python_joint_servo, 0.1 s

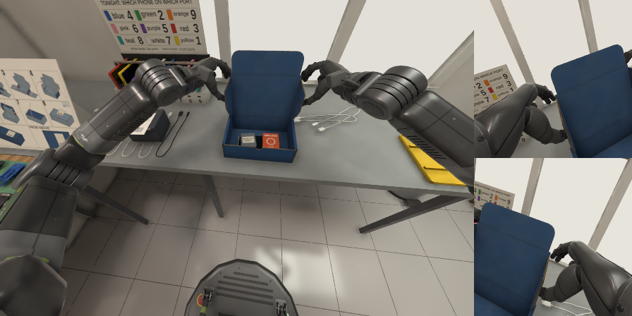R joints 86 46 -61 105 41 -48 63, 666 -122 179, 44 43 -79, 86 5 51, 65, tips 17 7 125, 23 87 125, 7 88 125, -10 40 66, -21 39 59. L joints 80 43 -53 105 41 -52 57, 667 123 179, 44 -43 -79, -86 5 -51, 65, tips 17 -7 125, 24 -87 125, 7 -87 125, -10 -41 67, -21 -39 60. Torso joints 142. Base. Head 8 40. Camera 192 12 446, 59 11 -80, 14 -99 -3
right.servo_j([1.494, 0.801, -1.066, 1.826, 0.708, -0.842, 1.094])
right.gripper.move(0.065)
right.move_thumb(0.017, 0.007, 0.125)
right.move_index(0.023, 0.087, 0.125)
right.move_middle(0.007, 0.088, 0.125)
right.move_ring(-0.010, 0.040, 0.066)
right.move_little(-0.021, 0.039, 0.059)
left.servo_j([1.392, 0.754, -0.916, 1.824, 0.710, -0.905, 0.994])
left.gripper.move(0.065)
left.move_thumb(0.017, -0.007, 0.125)
left.move_index(0.024, -0.087, 0.125)
left.move_middle(0.007, -0.087, 0.125)
left.move_ring(-0.010, -0.041, 0.067)
left.move_little(-0.021, -0.039, 0.060)
torso.move(0.142)
base.move(0.000, 0.000, 0.000)
head.move(0.140, 0.699)

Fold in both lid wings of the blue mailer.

right.servo_j([1.507, 0.784, -1.063, 1.809, 0.768, -0.875, 1.106])
right.gripper.move(0.064)
right.move_thumb(0.020, 0.008, 0.125)
right.move_middle(0.007, 0.087, 0.125)
right.move_ring(-0.011, 0.040, 0.066)
left.servo_j([1.400, 0.739, -0.910, 1.807, 0.760, -0.935, 1.014])
left.gripper.move(0.064)
left.move_thumb(0.020, -0.007, 0.125)
left.move_index(0.023, -0.087, 0.125)
left.move_middle(0.006, -0.087, 0.125)
left.move_ring(-0.010, -0.041, 0.066)
left.move_little(-0.020, -0.039, 0.059)
